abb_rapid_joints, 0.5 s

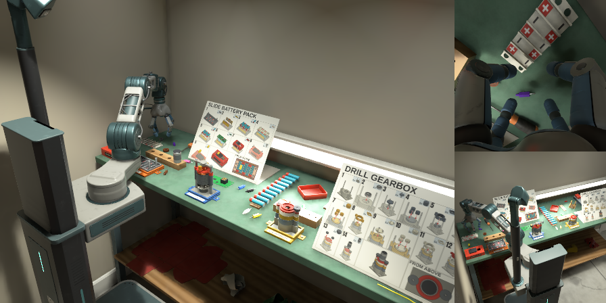R joints -26 -9 50 57 13 77 25, 628 323 69, -3 -8 -100, 100 -5 -3, 72, tips 0 -42 157, 48 0 158, 0 49 158, -47 0 158. Torso joints 577. Base. Camera -603 -1081 791, 72 56 -41, 62 -78 1
MoveAbsJ [-25.8,-8.8,50.1,57.1,13.1,76.7,24.7], vmax, fine, tool0;
g_MoveTo 71.9;
Set_thumb [0.0,-42.1,157.3];
Set_index [47.6,0.0,157.7];
Set_middle [0.0,48.9,157.8];
Set_ring [-47.4,0.0,157.6];
Set_torso [576.8];
Set_base [0.0,0.0,0.0];

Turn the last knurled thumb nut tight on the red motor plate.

MoveAbsJ [-25.2,-9.3,50.9,54.8,10.7,77.3,18.8], vmax, fine, tool0;
g_MoveTo 36.6;
Set_thumb [0.0,-27.2,157.4];
Set_index [28.4,0.0,157.7];
Set_middle [0.0,28.6,157.8];
Set_ring [-28.2,0.0,157.6];
